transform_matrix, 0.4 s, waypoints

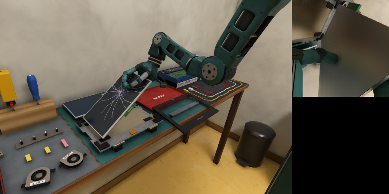R 447 157 990, 1 90 -43, 1 43 90, 0, tips 0 -14 132, 5 3 139, -5 3 139. Base. Camera -53 534 1269, 64 -62 -45, -67 -74 6
matrix: -1.000 0.005 0.013 0.447 0.014 0.426 0.904 0.157 -0.001 0.905 -0.426 0.990; gripper: 0.000; thumb: 0.000 -0.014 0.132; index: 0.005 0.003 0.139; middle: -0.005 0.003 0.139
base: 0.000 0.000 0.000

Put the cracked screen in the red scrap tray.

matrix: -1.000 0.005 0.010 0.447 0.012 0.422 0.906 0.157 0.001 0.906 -0.422 0.999; gripper: 0.024; thumb: 0.000 0.002 0.121; index: -0.026 -0.015 0.099; middle: 0.026 -0.015 0.098
